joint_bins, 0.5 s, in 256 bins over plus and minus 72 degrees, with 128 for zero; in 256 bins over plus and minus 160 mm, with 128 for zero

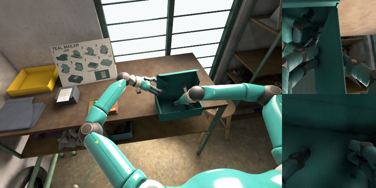R joints 123 52 -79 105 -114 80 -18, 606 -43 842, 53 3 -85, 18 -98 7, 60, tips 0 -39 145, 12 38 146, -12 38 146. L joints 113 69 -66 78 -37 58 23, 636 81 967, 11 -87 -48, 99 5 13, 32, tips 0 24 144, 12 -25 145, -12 -25 146. Torso joints 310. Base. Camera 31 228 1562, 69 -3 -72, -11 -99 -7

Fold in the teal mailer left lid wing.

128 128 128 128 128 128 128 120 128 128 128 128 128 128 128 128 128 129 125 128 125 127 128 128 32 128 126 129 128 131 128 128 131 128 128 128 128 128
